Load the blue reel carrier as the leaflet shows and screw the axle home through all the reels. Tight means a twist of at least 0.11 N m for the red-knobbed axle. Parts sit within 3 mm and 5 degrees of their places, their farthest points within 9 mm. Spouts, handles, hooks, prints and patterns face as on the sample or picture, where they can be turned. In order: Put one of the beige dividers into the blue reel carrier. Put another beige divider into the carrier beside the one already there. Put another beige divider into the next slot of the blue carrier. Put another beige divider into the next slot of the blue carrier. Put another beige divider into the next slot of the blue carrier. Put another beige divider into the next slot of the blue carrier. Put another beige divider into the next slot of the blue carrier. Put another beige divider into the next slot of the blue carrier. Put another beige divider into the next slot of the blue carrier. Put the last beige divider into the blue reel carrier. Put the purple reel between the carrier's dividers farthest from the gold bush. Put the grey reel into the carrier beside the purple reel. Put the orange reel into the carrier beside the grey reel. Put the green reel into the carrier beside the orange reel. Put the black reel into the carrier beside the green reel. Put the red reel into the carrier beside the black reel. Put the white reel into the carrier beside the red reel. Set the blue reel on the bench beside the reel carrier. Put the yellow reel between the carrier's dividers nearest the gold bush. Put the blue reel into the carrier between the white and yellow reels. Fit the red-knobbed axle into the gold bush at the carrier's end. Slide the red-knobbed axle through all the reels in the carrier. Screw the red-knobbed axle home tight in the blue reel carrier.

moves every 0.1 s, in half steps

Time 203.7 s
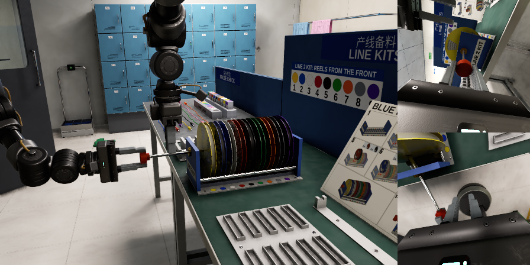C517 R481568436499600500524500403023e490465389 L462580460597500525500600500035e348548471

R514486390 L543498513
R515484392e533476400 L545498512
R516484391e525476404 L545500509
R515484392e520478401 L546500510
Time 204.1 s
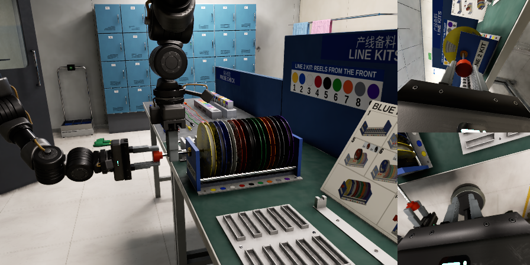C517 R485565415499600500524500403023e497461369 L471580462597500524500600500035e356548471

R514486406e514480412 L543498510
R510492423 L543498510
R506492455 L540498510
L539498511
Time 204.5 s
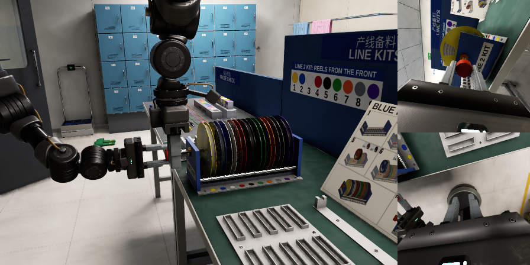C517 R486563402499600500524500403023e500458354 L479579464597500525500600500035e364546469

R499500498 L532500509
L531498508
L528500508
L526498506e532488494
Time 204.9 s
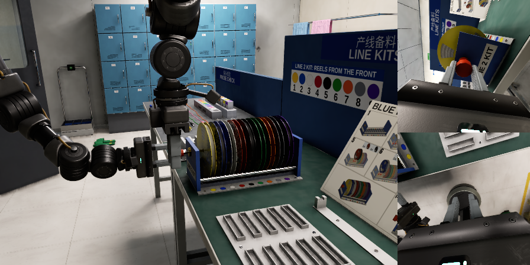C517 R486563401499600500524500403023e500458353 L486580466597500525500600500035e369545468

L522498504
L517498504
L511500504
hold
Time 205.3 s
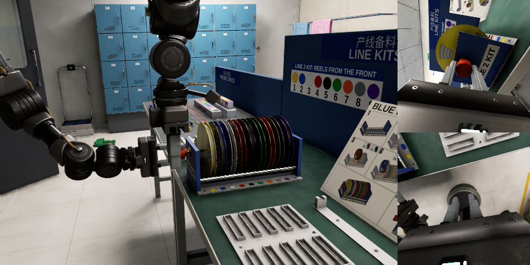C517 R486563401499600500524500403023e499458354 L488580467597500524500600500035e373543467

L507498499
hold
hold
hold
hold
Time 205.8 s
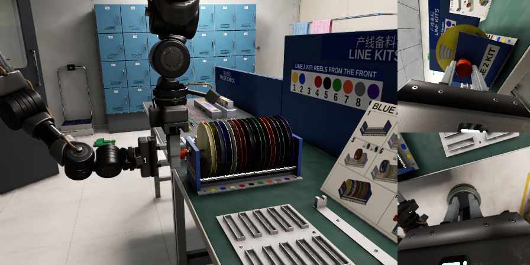C517 R486563401499600500524500403023e499458354 L488580467597500525500600500035e373543467

R503502500
hold
hold
hold
L507498499543500510504
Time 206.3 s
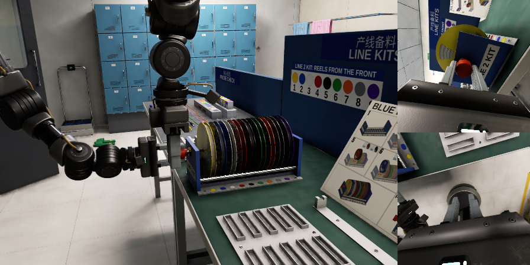C517 R486563401499600500524500403023e499458354 L488580467597500525499600502035e373543467

L507498499588500522500
L507498499613500527500
L507498499614502528500e530486519
L507498499614502528500
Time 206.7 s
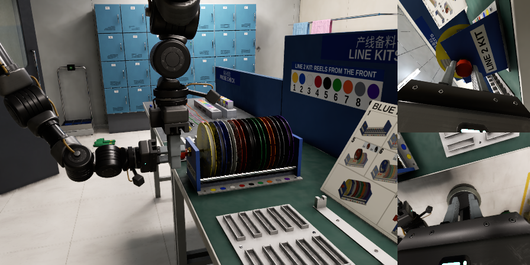C517 R486563402499600500524500403023e499458354 L488580467597500525482570569035e377542470

L507498499614500528500
L507498499614500528500
L507498499616502530500e529488515
L507498499616500530500
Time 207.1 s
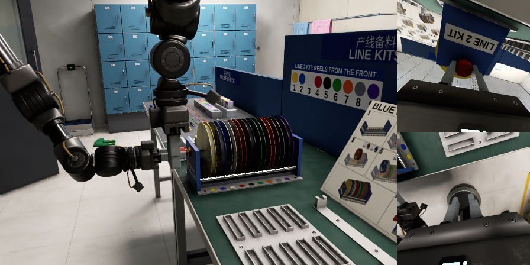C517 R486563401499600500524500403023e499458354 L488580467597500525475508597035e381540472

L506498500617500528500
R501500502 L506498500614502528500
L506498500614502528500e526488512
L506498500617502528500
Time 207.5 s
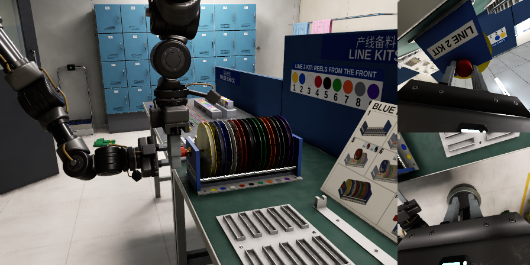C517 R487563402499600500524500403023e499458354 L488580467597500525483426565035e385537474

L506498500616502530500
L506498500616502530500
L506498500614500528500
L506498500616500530500e523484509
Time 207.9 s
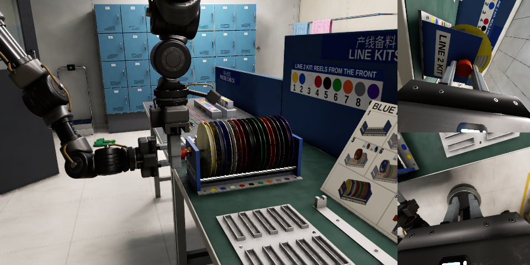C517 R486563402499600500524500403023e499458354 L488580467597500525502400492035e388536475

L506496500616500530500
L506496500614500528500e514490507
L506496500614500528500
L506496500616500530500e503498503
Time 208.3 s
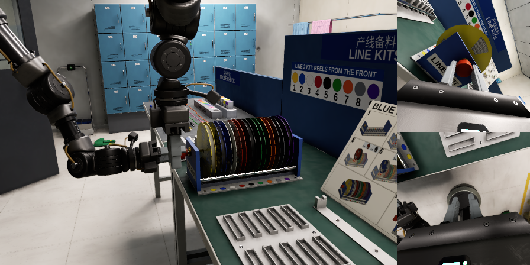C517 R486563402499600500524500403023e499458354 L488580467597500525519437425035e391534476

L506496500614500528500e498500501
L506496500614500528500e498500501
R500500497 L506496500614500528500
L506496500617500528500e504496499
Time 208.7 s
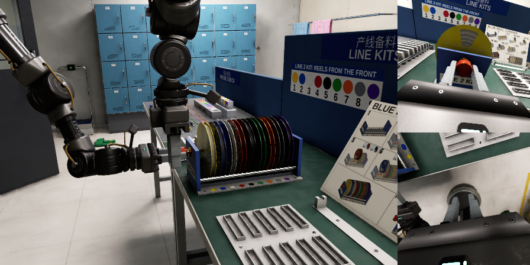C517 R486563402499600500524500403023e499458354 L488580467597500525524513404035e391534476

L506496500614500528500
L506496500614500528500
L506496500607500526500
L506496500573500517500
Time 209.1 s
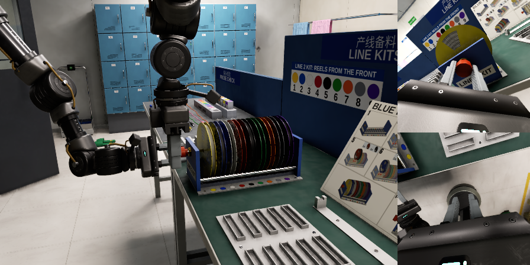C517 R487563401499600500524500403023e499458354 L488580467597500525515578439035e393533477

R500500500 L506496500532500507500
hold
hold
L503496500
L502496499500500500510
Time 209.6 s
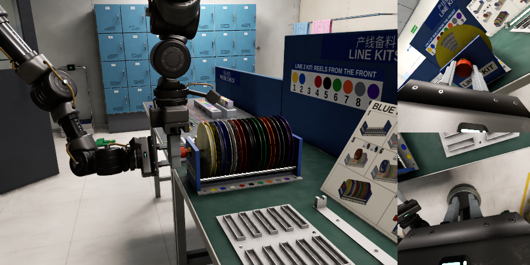C517 R486563402499600500524500403023e499458354 L488580467597500525514582445035e393532477

hold
R500500500
hold
L497502500493502498500
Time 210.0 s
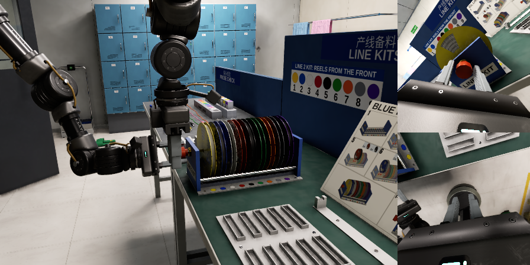C517 R487563401499600500524500403023e499458354 L489579467597500525514582445045e394532477

L497502500455500488500
L498502501415500478500
L497500500391500472500
L498498501387500471500
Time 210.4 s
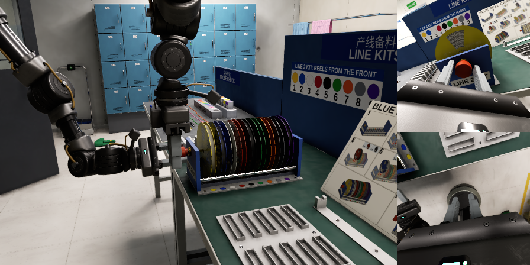C517 R487563402499600500524500403023e499458354 L489579467597500525522545414045e391534476

L497500500386500472500
L500500500383500472500e489508499
L500500500383500472500
L500498500386500472500
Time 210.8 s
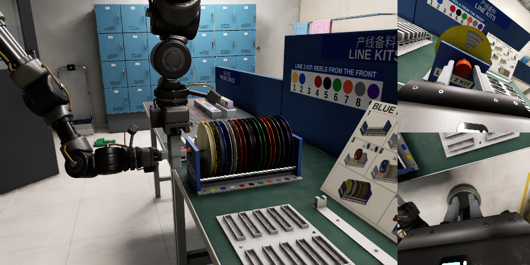C517 R487563402499600500524500403023e499458354 L488579467597500525523465409045e388536476

L500500500386500472500
L499500498386500472500
L500500500387500471500
L498500501387500471500
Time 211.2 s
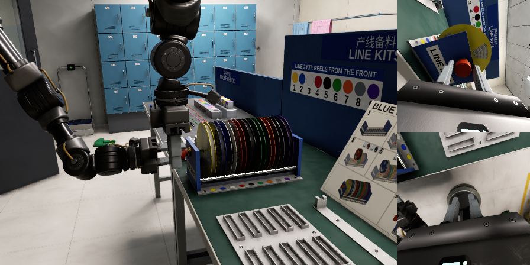C517 R487563402499600500524500403023e499458354 L488579467597500525509408463045e384538474

L500500500386500472500e485508492
L500500500386500472500
L500500500386500472500
L499500498383500472500
